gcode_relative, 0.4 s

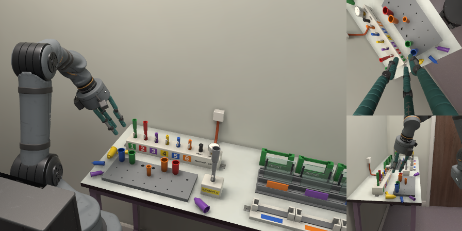R 523 122 992, 30 -33 -90, -95 -11 -28, 34. Base. Camera -390 -393 1641, 82 27 -50, 32 -95 2

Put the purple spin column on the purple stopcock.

G91 G1 X-63.5 Y32.8 Z-51.0 A-17.4 B-9.3 C5.2 S30.7
